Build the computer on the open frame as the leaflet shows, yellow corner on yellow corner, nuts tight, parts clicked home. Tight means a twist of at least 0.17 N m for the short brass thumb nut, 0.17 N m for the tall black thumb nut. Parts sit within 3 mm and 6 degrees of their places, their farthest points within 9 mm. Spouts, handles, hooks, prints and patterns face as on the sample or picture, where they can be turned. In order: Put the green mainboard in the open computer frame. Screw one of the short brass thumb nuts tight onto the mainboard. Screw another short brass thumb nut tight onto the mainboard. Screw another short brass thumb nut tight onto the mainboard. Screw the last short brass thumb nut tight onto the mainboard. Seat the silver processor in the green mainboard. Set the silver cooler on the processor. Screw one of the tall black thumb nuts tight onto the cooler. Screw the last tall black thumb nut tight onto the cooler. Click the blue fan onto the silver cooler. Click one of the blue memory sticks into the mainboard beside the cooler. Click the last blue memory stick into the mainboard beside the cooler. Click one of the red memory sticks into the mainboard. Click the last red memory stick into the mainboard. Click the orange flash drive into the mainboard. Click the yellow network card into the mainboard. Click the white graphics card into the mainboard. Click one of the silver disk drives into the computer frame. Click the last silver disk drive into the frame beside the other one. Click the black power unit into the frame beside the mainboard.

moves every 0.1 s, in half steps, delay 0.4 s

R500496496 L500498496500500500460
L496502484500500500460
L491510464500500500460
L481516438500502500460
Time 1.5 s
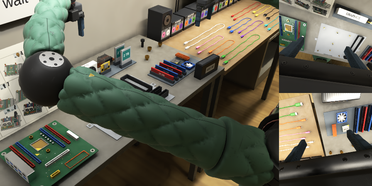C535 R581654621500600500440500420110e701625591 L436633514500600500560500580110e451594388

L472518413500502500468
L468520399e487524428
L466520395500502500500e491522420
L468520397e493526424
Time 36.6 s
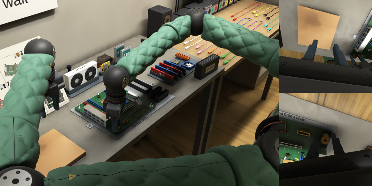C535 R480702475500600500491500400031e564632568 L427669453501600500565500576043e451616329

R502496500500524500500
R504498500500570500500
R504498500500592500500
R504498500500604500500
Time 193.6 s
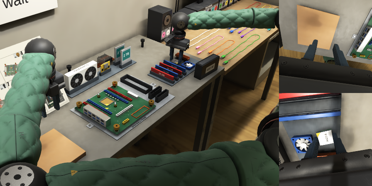C535 R550704610500600500416500554037e676638598 L427669453500600500565500576043e451615328

R451420445
R441428435500502500500
R437438431
R437446429500504500500
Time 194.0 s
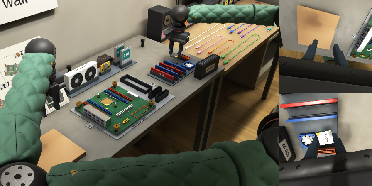C535 R547692607499600500416500554037e675635599 L428669453500600500565500576043e451615328

R435450425e414482504
R433454425500504500500e408476500
R431460423
R431464423500504500500
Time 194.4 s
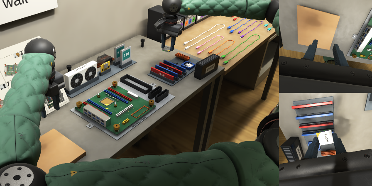C535 R535678593500600500417500555037e663630600 L427669453500600500565500576043e451615328

R431468423
R431472425500504502500
R429476423e400484484
R429478421500502500500
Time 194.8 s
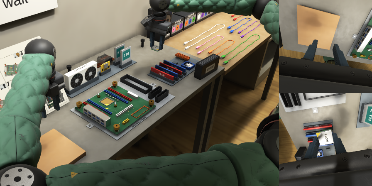C535 R520669576500600500418500558037e646625600 L427669453500600500565500576043e451616328

R431482421500504500500
R431488423
R431492423500504502500
R431498423e401496464
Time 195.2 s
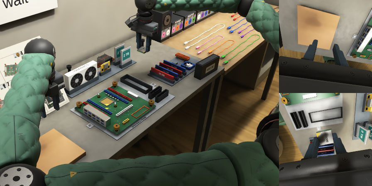C535 R506664562500600500420500560037e627621598 L427669453501600500565500576043e451615328

R431508423500504500500e401502460
R431520423e403512458
R439540431500502502500e413526460
R447558441500502502500e427532465
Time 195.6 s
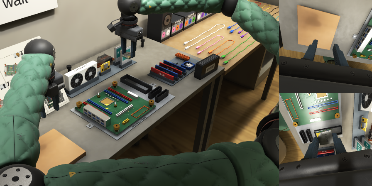C535 R488662542500600500422500562037e606619592 L427669453501600500565499576043e451615328

R463580457
R476592474500502502500
R490602486
R498600492
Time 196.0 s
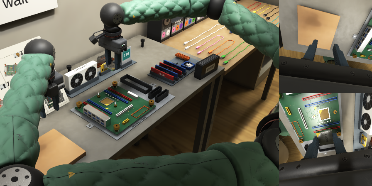C535 R473669525500600500423500564037e588619584 L427669453501600500565499576043e451615328

R502578498
R502560500
R502528500
hold
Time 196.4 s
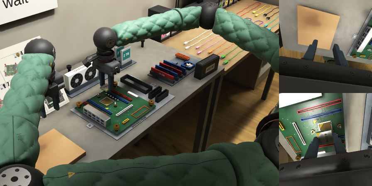C535 R468690520500600501424500565037e580629580 L427669453500600500565500576043e451615328

hold
hold
hold
R504498502
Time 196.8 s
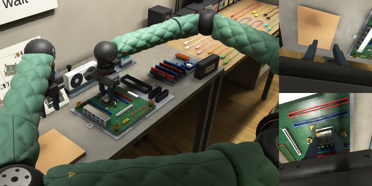C535 R468701520500600501424500565037e579636580 L427669453501600500565499576043e451615328

R504496504
R504496502
R504496500
hold
hold
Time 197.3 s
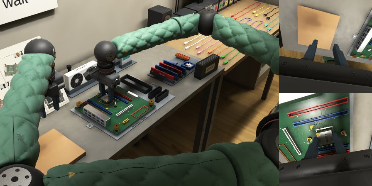C535 R468701520500600501424499565037e579636580 L427669453501600500565499576043e451615328

R502498500
R502502500
R502508500
R504508500498500500500
R504508498
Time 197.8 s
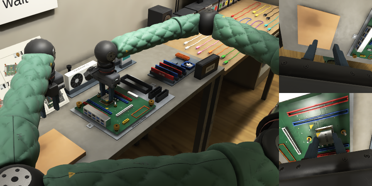C535 R468701520500600501424500565037e580636580 L427669453501600500565499576043e451615328

R502508500
R502508500
hold
hold
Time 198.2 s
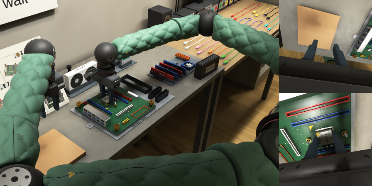C535 R468703520500600500424500565037e580637580 L427669453501600500565499576043e451615328

hold
hold
hold
R504498498500500500510
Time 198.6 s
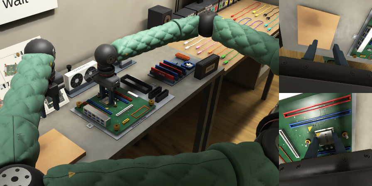C535 R468705520500600500424500565037e580638580 L427669453501600500565499576043e451615328

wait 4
R502498502
hold
hold
hold
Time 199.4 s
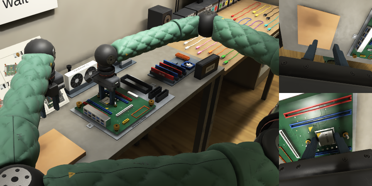C535 R468705520500600500424500565047e580639580 L427669453501600500565499576043e451615328

R504470500
R502442500e488472494
R502416506500496500500
R502404516500492500500
R499406538500482500500
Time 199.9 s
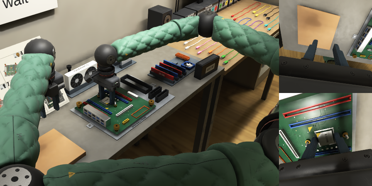C535 R468705520500600500424500565047e580639580 L427669453501600500565500576043e451615328

R497418558500472500500
R495432578500462500500
R494452588500456500527
R492464596500452500500
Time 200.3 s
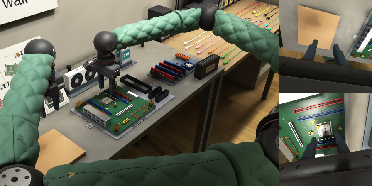C535 R468689522500600500422500562047e581630580 L427669453501600500565499576043e451615328

R492472600500450500500
R492480604500450500500
R492486604502450500500
R492492602502448502500
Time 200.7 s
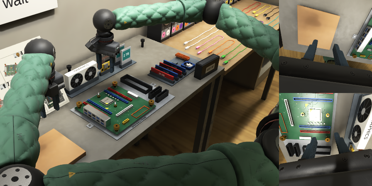C535 R466675538500600500408500539049e585624583 L427669453501600500565500576043e451615328

R492496602500448502500
R492502604500446500500
R492506602502448500500
R492512602502448500500
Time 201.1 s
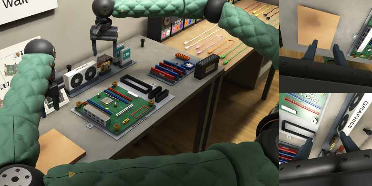C535 R463671560501600500400501502074e588623584 L427669453501600500565500576043e451615328

R494518600500450502500
R494530596500452502500
R494542590502454500500
R495562570502464500500
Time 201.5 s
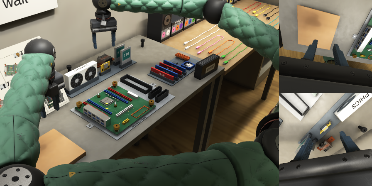C535 R461671583501600499407500463074e588625584 L427669453500600500565500576043e451615328

R497574548502476502500
R502570528502486502500
R504550510502494500500
R504526500
